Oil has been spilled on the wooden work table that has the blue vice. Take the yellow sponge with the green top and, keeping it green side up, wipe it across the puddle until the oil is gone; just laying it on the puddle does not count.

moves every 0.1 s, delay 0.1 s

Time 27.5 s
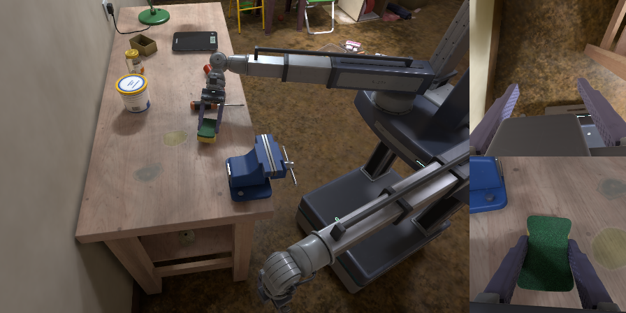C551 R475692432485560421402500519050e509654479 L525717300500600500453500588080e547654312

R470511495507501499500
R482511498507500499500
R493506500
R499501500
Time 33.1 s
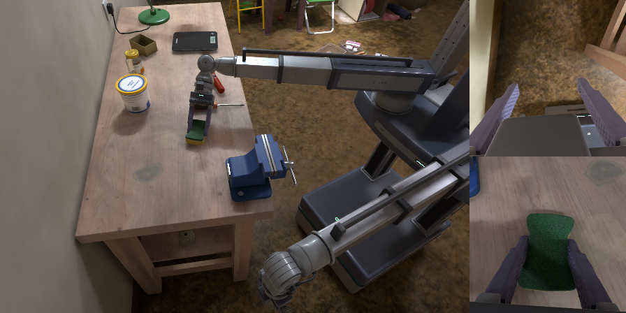C551 R469697434485567428402500520050e503654477 L525717300500600500453500588080e547654312

hold
hold
R512491500495500501500
R524484500491500502500
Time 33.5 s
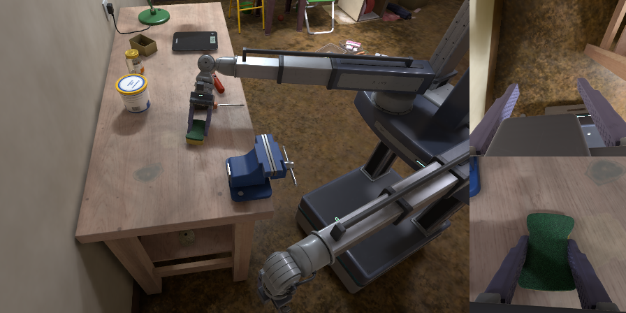C551 R469697434485567428402500520050e503654477 L525717300500600500453500588080e547654312

R538487502
R544495502498500500500
R540504503503500499500
R529509503506500499500
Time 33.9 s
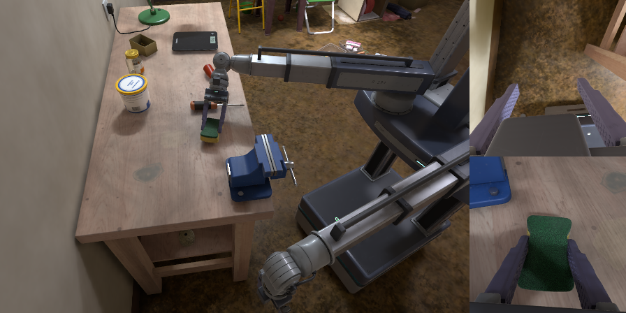C551 R484693435484562423402500520050e516654479 L525717300500600500453500588080e547654312

R514507502
hold
hold
R501498500500500500530
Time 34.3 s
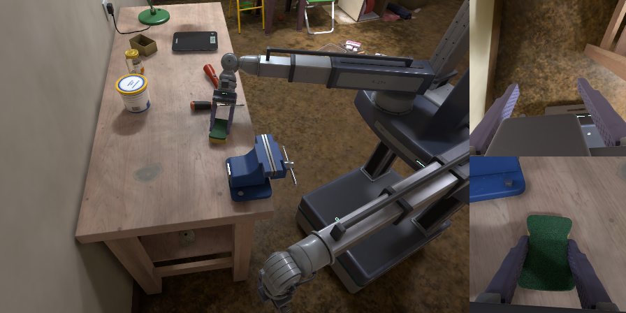C551 R489696435485566426402500520050e523654478 L525717300500600500453500588080e547654312

hold
hold
R500498500499500500500
hold
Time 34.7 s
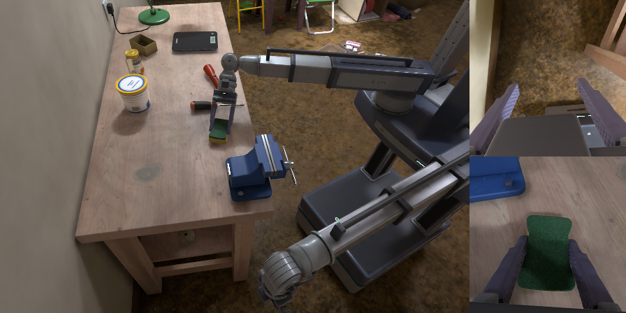C551 R489696435484566426402500520058e524654478 L525717300500600500453500588080e547654312

R500497500
R501494500497500501500
R502489503495500501500
R503483511491500502500
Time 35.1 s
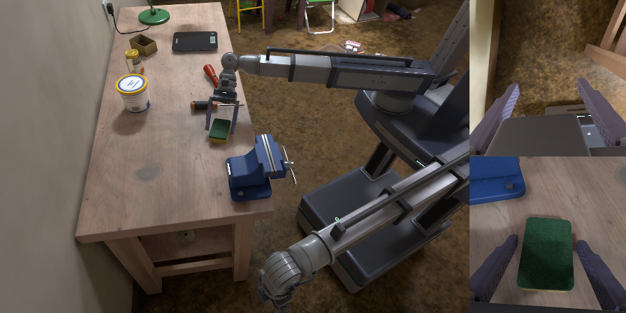C551 R489694435484563424402500520080e523654479 L525717300500600500453500588080e547654312

R504477519488500503500
R506477525488500503500
R507480527490500502500
R506486523493500501500
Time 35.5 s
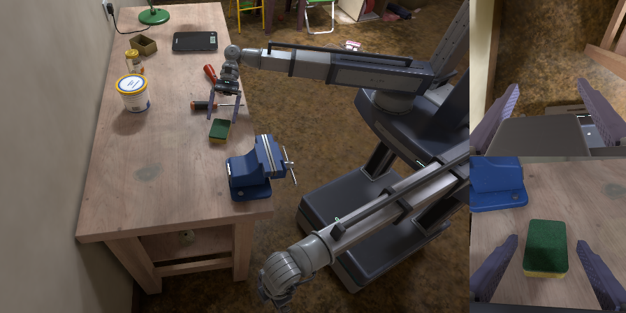C551 R490687443482551416402500521080e526654489 L525717300500600500453500588080e547654312

R504491516496500501500
R502495508
hold
R501499500
